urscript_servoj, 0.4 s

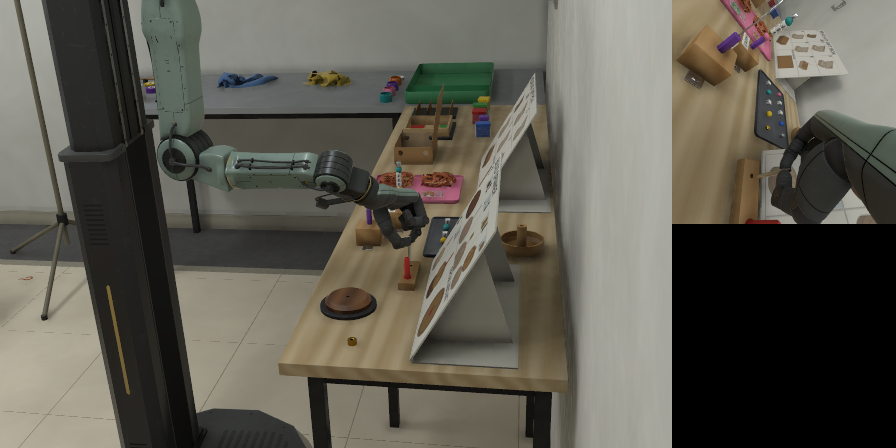R joints 12 -10 103 37 -57 -86, 533 17 872, 43 -15 -89, 54 83 12, 0, tips 22 44 128, 26 64 130, 8 54 78, -13 50 69. Torso joints 782. Camera 667 -1636 1621, -17 91 -39, 99 15 -6
servoj([0.2026, -0.1749, 1.8001, 0.6525, -0.9989, -1.5073])
rq_move(255)
set_thumb([0.022, 0.044, 0.128])
set_index([0.026, 0.064, 0.130])
set_middle([0.008, 0.054, 0.078])
set_ring([-0.013, 0.050, 0.069])
set_torso([0.782])

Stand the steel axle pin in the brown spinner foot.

servoj([0.4428, -0.1993, 1.8709, 0.7954, -1.2719, -1.7743])
set_thumb([0.023, 0.047, 0.127])
set_index([0.026, 0.061, 0.129])
